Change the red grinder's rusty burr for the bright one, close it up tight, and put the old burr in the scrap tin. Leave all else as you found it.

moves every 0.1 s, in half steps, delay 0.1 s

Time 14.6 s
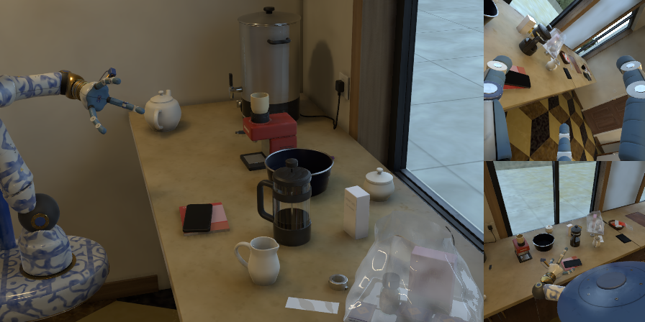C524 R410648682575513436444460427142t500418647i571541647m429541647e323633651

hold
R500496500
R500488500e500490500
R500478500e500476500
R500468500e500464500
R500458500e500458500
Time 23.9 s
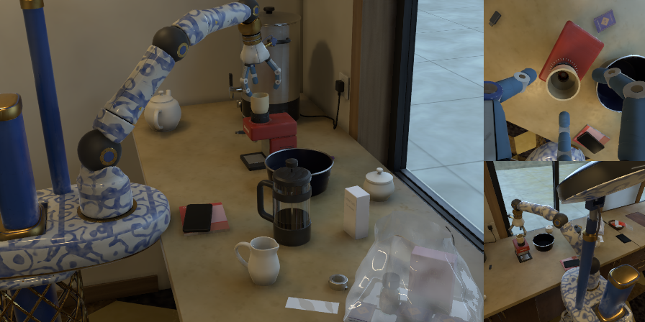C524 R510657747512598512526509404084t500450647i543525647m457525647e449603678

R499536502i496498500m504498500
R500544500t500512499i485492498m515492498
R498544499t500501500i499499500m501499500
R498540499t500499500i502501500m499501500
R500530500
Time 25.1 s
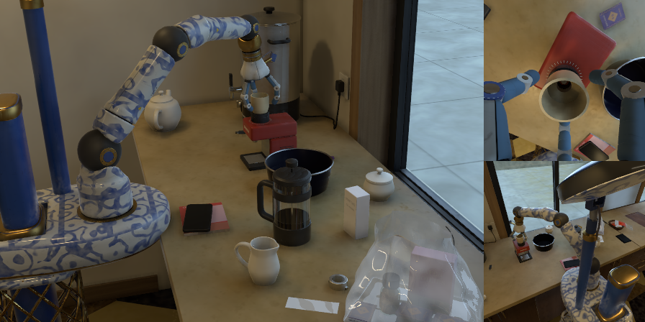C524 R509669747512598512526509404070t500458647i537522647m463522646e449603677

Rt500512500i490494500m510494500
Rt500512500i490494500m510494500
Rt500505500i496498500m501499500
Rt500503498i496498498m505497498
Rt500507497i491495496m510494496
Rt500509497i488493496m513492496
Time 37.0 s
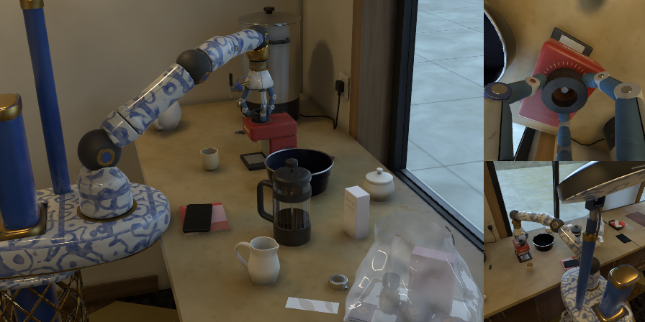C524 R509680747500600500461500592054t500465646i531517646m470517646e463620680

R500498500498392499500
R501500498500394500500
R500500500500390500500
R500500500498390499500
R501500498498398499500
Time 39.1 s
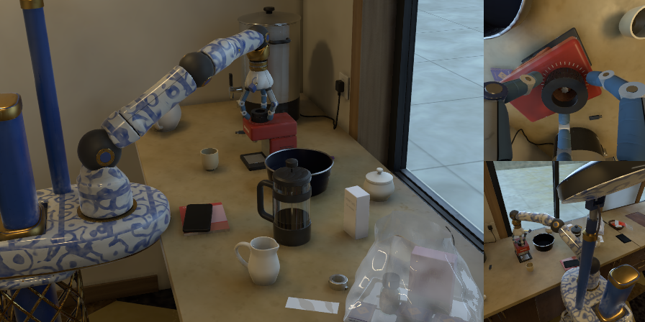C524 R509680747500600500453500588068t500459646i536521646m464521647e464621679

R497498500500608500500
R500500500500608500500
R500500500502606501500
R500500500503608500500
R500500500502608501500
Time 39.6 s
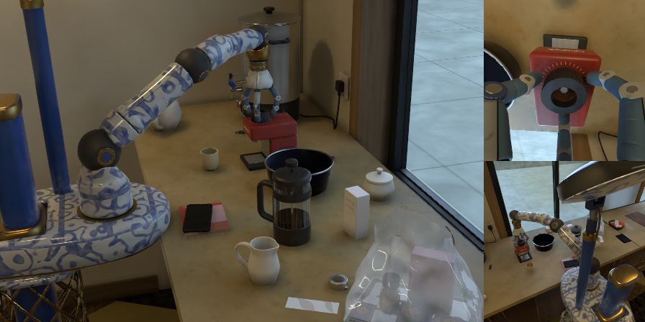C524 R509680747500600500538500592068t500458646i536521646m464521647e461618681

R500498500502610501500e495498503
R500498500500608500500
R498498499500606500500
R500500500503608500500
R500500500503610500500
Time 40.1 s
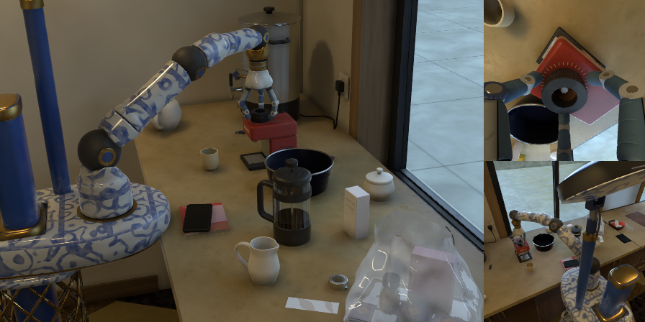C524 R509680747500600500598500518068t500458646i536521646m464521647e459617682

R500500500502606501500
R500500500502608501500
R497500500502608501500
R498498499500608500500
R500498500500606500500e495498503
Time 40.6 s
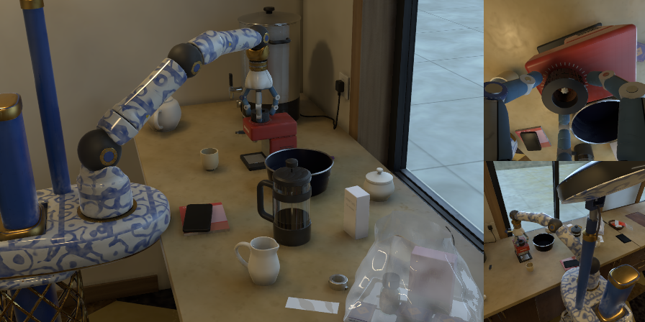C524 R509680747500600500562500422068t500458646i536521646m464521647e456616685

R500500500503606500500
R500500500503608500500
R500500500500600500500
R499498502500564500500
R500500500500526500500
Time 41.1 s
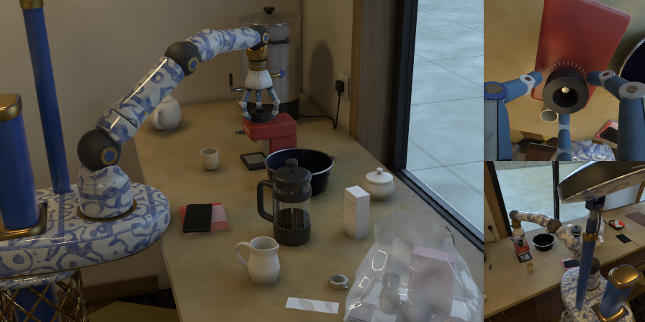C524 R509680747500600500490500401068t500458646i536521646m464521647e455615686

hold
hold
Rt500502500i498499500m503499500
Rt500508500i493496500m507496500
Rt500511500i490494500m511494500
Rt500512500i490494500m511494500
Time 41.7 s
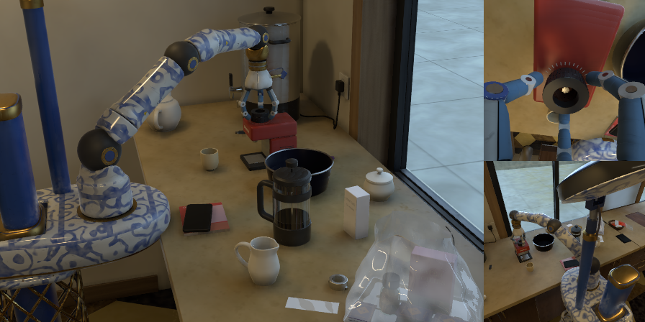C524 R509680747500600500489500401056t500465646i532519647m469518647e455615686

Rt500503500i499499500m501500500
Rt500504498i493496497m507496497
Rt500509496i486492495m514492494
Rt500513495i481489493m518490493
R500498500500496500500i482490494
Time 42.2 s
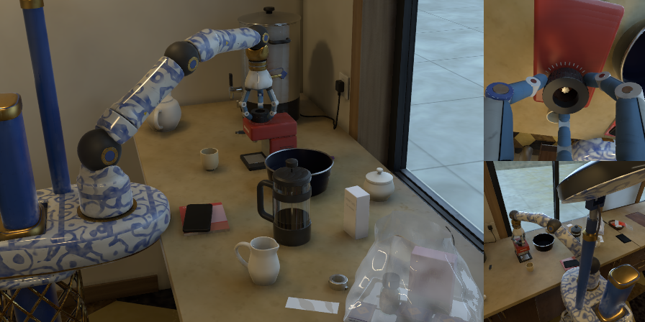C524 R509680747500600500490500401054t500466646i532518646m470517646e455615686

R500498500500478500500
R498498499500454500500
R500498497500426500500
R501498498500406500500
R500498500498396499500
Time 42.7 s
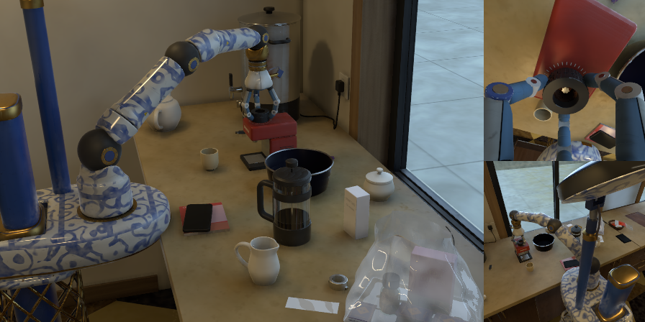C524 R509680747500600500530500404054t500467646i531518646m470517646e456615685

R500498500498392499500
R500498500498390499500
R500498500500392500500
R500498500500394500500m519493494e516510493
R502498501498392499500
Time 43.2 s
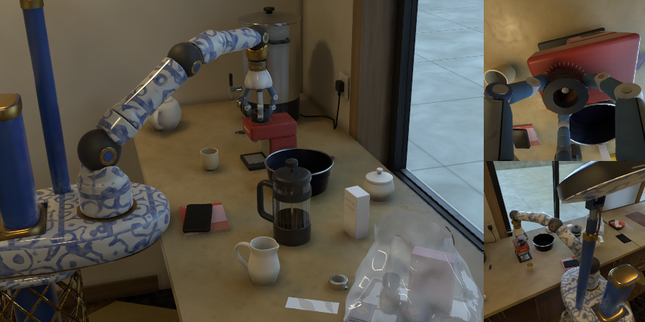C524 R509680747500600500596500471054t500467646i531519646m469517646e458616683

R502498501498390499500
R502498501498392499500
R502498501498394499500
R500500503498392499500
R500500503498392499500
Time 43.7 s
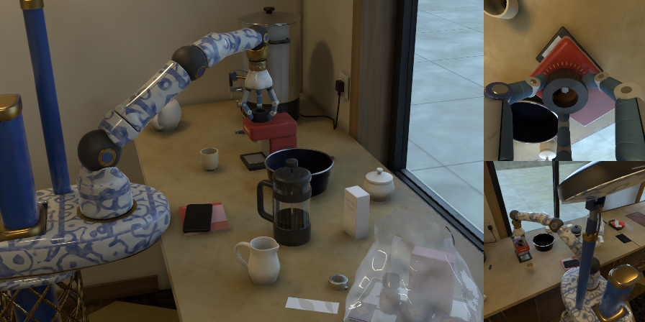C524 R509680747500600500570500572054t500466646i531518646m469517647e460618681

R500498503498392499500
R500498503498392499500e513512493
R499500502498392499500
R499500502498392499500
R499498502498392499500
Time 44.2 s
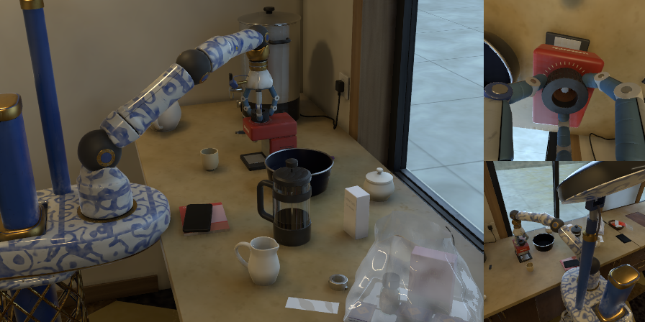C524 R509680747500600500489500599054t500466646i531518646m469517647e463620679

R499498502497392500500
R499500502497390500500
R497500503500390500500
R497500500500392500500
R497500500498392499500
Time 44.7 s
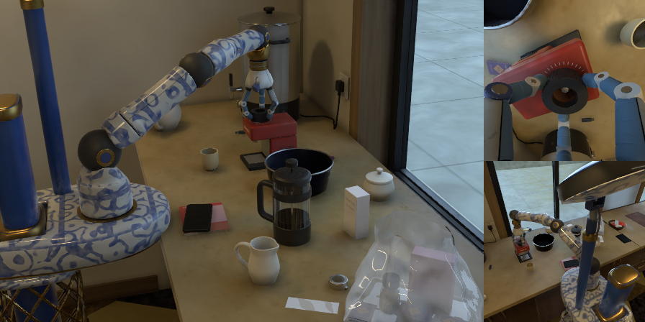C524 R509680747500600500411500545054t500466646i531517646m469517647e465622679

R497500500498400499500
R497500500500436500500e508506493
hold
hold
hold
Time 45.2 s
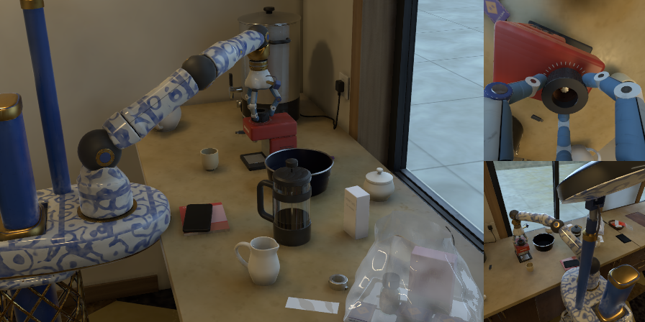C524 R509680747500600500401500489055t500465646i531517646m469517647e466623678

Rt500507499i492496498m510497498
R497498500500502500500t500501500i499500500m500500501
Rt500499500i501500500m499500500
R498498499500504500500t500499500i501501500m499501500
R498500499500522500500t500499500i501501500m499501500
R500500500501546498500t500498500i502502500m498502500
R500500500501574498500t500495500i504503500m496503500
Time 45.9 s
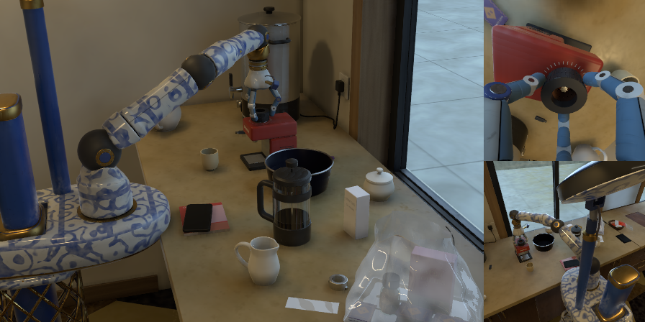C524 R509679747501600500401501512061t500462647i534519646m467518647e466623678

R500500500502596501500i503502500
R500500500502604501500
R500500500502608501500
R498498499502608501500m500501500e496496502
R498500499502606501500
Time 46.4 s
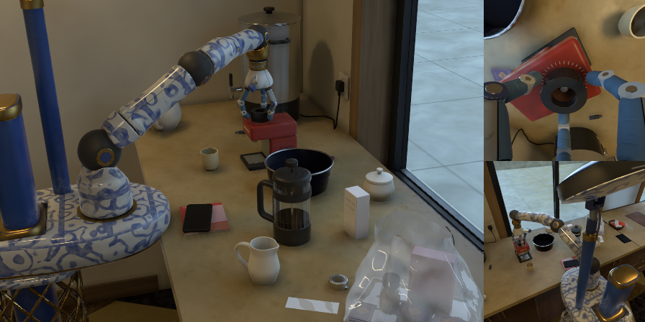C524 R509679747500600500453500588067t500458647i536520646m464520647e464621679

R500500500500608500500
R500498500500608500500
R500498500502610501500
R500500500503608500500
R500500500503608500500
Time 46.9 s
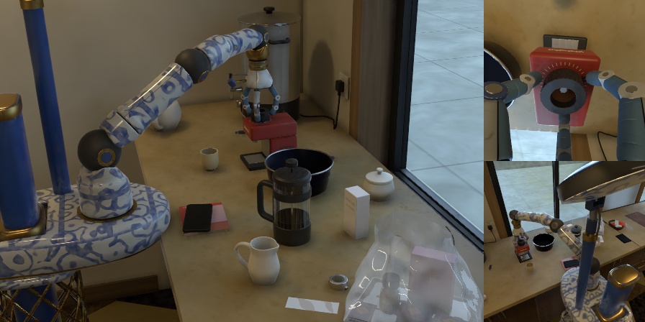C524 R509680747500600500539500592067t500458647i536520646m464521647e461619681

R500498500502608501500
R500498500502606501500e496498505
R500500500500608500500
R500500500500608500500
R500498500502608501500
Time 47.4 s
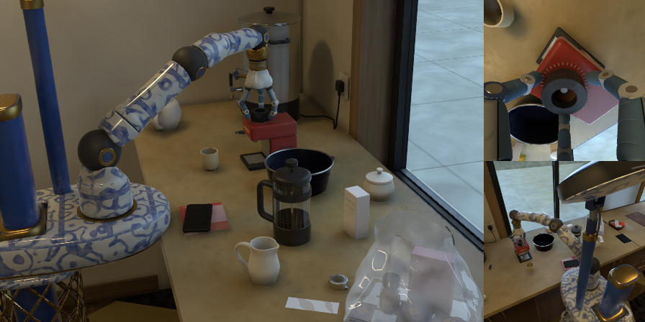C524 R509680747500600499598500518067t500458647i536520646m464521647e459618683

R500500500503606500500
R501500498503608500500
R498498499502608501500
R498498499502608501500
R500500500500606500500
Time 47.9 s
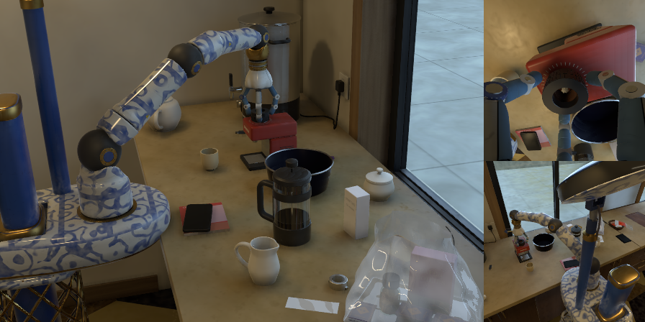C524 R509679747500600500570500429067t500458647i536520646m464521647e457616684

R500500500500608500500
R500500500500608500500e495498503
R500498500503602500500
R500500500503566500500
R500500500500524500500
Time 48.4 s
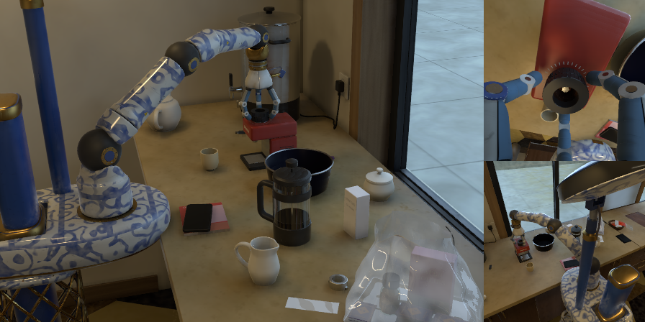C524 R509680747500600501490501401067t500458647i536520646m464521647e455615686

hold
hold
R498498499500500500500t500503500i498499500m503498499
Rt500509500i493496500m508495499
Rt500512500i490494500m511494500
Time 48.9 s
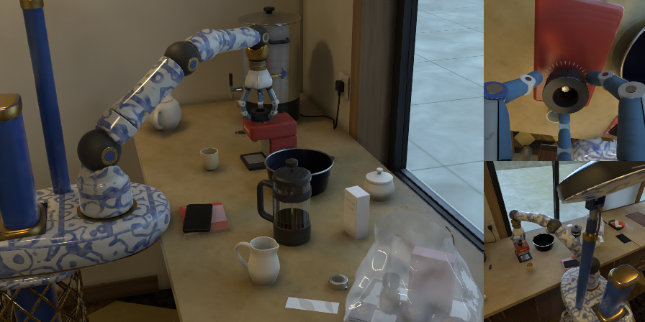C524 R509679747500600500490500401058t500464647i533519647m469518646e455615686

Rt500512500i490494500m510494500
R500500500t500502499i497498499m502499499
Rt500507497i490495496m509495496
Rt500512495i483491493m515491493
Rt500514495i482490493m517490493
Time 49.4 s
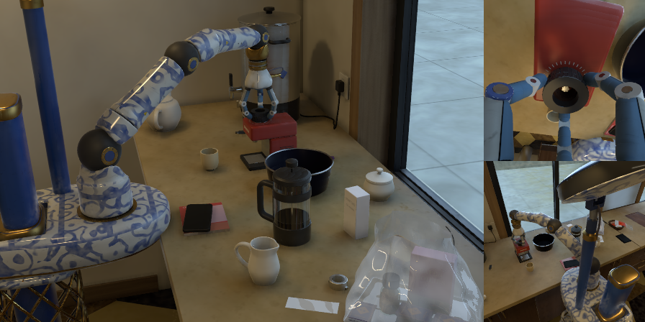C524 R509680747500600500490500401054t500466646i532518646m470517646e455615686

R500498500500496500500t500513496i483490494
R500498500500478500500m516491494
R500498500500456500500
R500498500500428500500
R500498500498404499500
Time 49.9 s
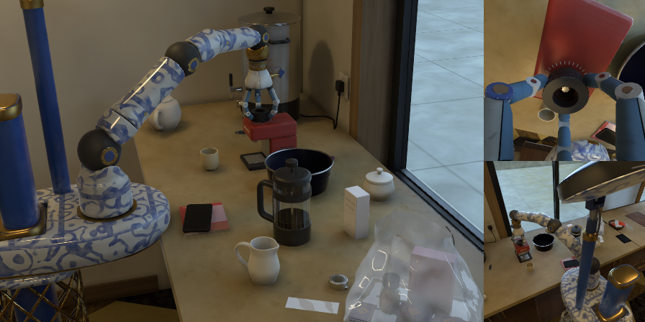C524 R509680747500600500520500402054t500466646i531519646m470517646e455615685

R500498500498392499500
R500498500498392499500
R502498501500392500500
R502498501500392500500i484488494m518492494
R502498501498392499500
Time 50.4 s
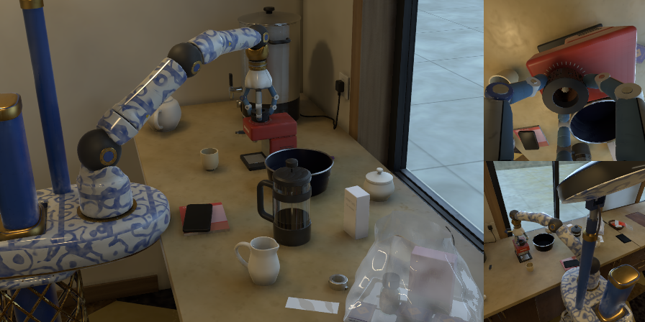C524 R509679747500600500592500462054t500466646i530519646m469517646e458616684

R500498503498390499500e513510493
R500500503498392499500
R500500503500394500500
R500498503498392499500i486488495m519493494
R500500503498392499500
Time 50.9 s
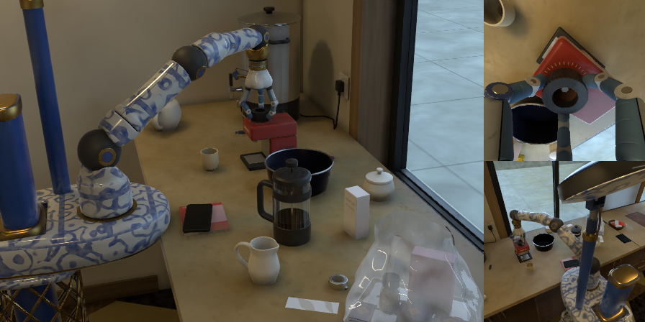C524 R509679747500600500583500556054t500466646i530518646m469516646e460618682

R500500503498392499500
R497500503500392500500
R497500503500392500500
R497500503498392499500
R497500503498392499500e511512496
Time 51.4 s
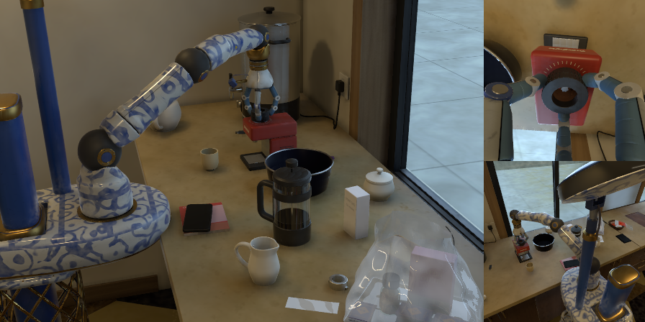C524 R509679747500600500489500599054t500465646i531517646m470517646e462619680

R496500502498394499500
R496500502498392499500
R496500502498390499500
R497500500500390500500
R497500500500392500500
